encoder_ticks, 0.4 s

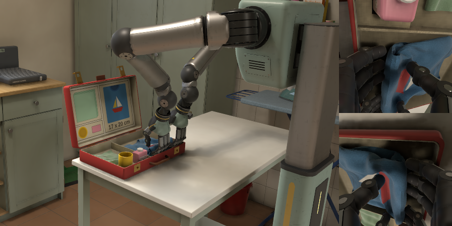R joints 83 4 -124 95 -49 -29 -8, 482 34 62, 32 11 -94, -94 -8 -33, 30, tips 0 -25 145, 23 23 147, 0 23 147, -23 23 147. L joints 80 34 -122 109 -44 -36 -18, 477 139 61, 32 -7 -94, 94 11 32, 30, tips 0 25 145, 23 -22 146, 0 -23 147, -23 -23 147. Torso joints 846. Base. Camera -545 1283 662, 61 -74 -28, -76 -65 6
2989,2091,633,3128,1493,1717,1960,30,0,-25,145,23,23,147,0,23,147,-23,23,147,2959,2430,656,3290,1547,1638,1842,30,0,25,145,23,-22,146,0,-23,147,-23,-23,147,846,0,0,2048

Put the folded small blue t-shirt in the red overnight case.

2998,2099,642,3135,1482,1742,1959,30,0,-25,145,23,23,147,0,23,147,-23,24,147,2967,2439,661,3300,1532,1654,1849,30,0,26,145,23,-25,147,0,-23,147,-23,-23,147,846,0,0,2048
